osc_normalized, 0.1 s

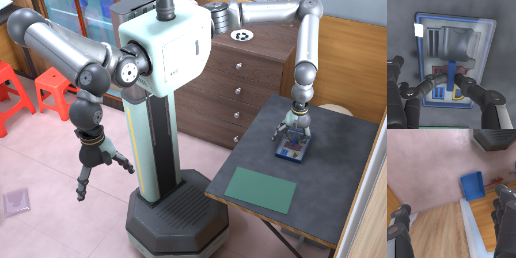R 360 -526 1136, 0 0 -100, 0 100 0, 126, tips 0 -75 145, 23 74 147, 0 74 147, -23 74 147. L 490 232 840, 1 1 -100, 95 33 1, 6, tips 0 12 143, 23 -79 145, 0 -12 145, -23 -78 145. Base. Camera 1080 -859 1972, -55 51 -66, 71 71 -4

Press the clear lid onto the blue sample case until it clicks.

[0.002, 0.001, 0.000, 0.000, 0.000, 0.000, -1.00, 0.000, 0.000, 0.000, 0.000, 0.000, 0.000, 0.000, 0.000, 0.000, 0.000, 0.000, 0.000, 0.001, 0.001, 0.018, 0.000, 0.000, 0.000, 0.90, 0.000, 0.014, 0.000, 0.000, 0.000, 0.000, 0.000, -0.012, 0.000, 0.000, 0.000, 0.000, 0.000, 0.000, 0.000]
